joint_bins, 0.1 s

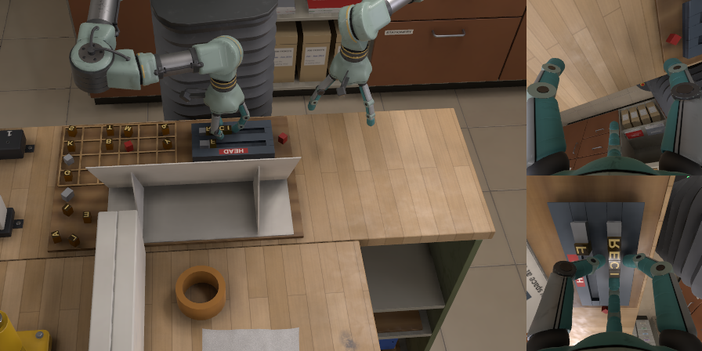R joints 82 18 -93 115 -134 107 99, 395 -23 897, 1 0 -100, -81 59 -1, 31, tips 0 -23 147, 20 11 147, -21 12 147. L joints 103 53 -103 115 -115 102 -60, 443 261 990, 0 0 -100, 0 -100 0, 142, tips 0 82 147, 71 -41 147, -71 -41 147. Torso joints 379. Base. Camera 1572 -190 2214, -60 14 -78, 19 98 2

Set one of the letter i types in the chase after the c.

128 126 128 126 128 128 128 53 128 128 128 128 128 128 128 128 128 128 128 128 128 128 128 128 255 128 128 128 128 128 128 128 128 128 128 128 128 128
